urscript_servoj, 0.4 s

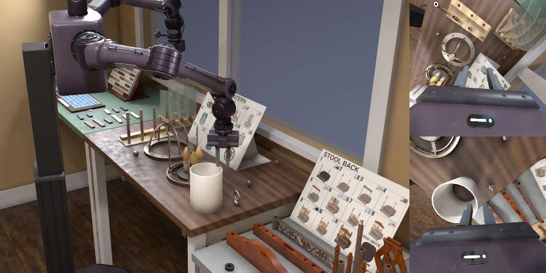R joints 96 54 -123 87 -62 5 55, 498 -352 179, 0 0 -100, 93 -38 0, 24. L joints 125 53 -126 97 -80 19 82, 497 324 365, 0 -1 -100, 73 68 0, 42. Torso joints 926. Base. Camera -79 -1969 990, 28 88 -38, 95 -30 0
servoj([1.6765, 0.9365, -2.1493, 1.5100, -1.0821, 0.0900, 0.9657]) # right
rq_move(200) # right
servoj([2.1739, 0.9303, -2.2036, 1.6912, -1.3927, 0.3296, 1.4310]) # left
rq_move(157) # left
set_torso([0.926])
set_base([0.000, 0.000, 0.0000])

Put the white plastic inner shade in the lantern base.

servoj([1.6771, 0.9369, -2.1490, 1.5111, -1.0825, 0.0895, 0.9665]) # right
servoj([2.1801, 0.9324, -2.2086, 1.6789, -1.4010, 0.3298, 1.4152]) # left
set_base([0.000, 0.000, 0.0001])
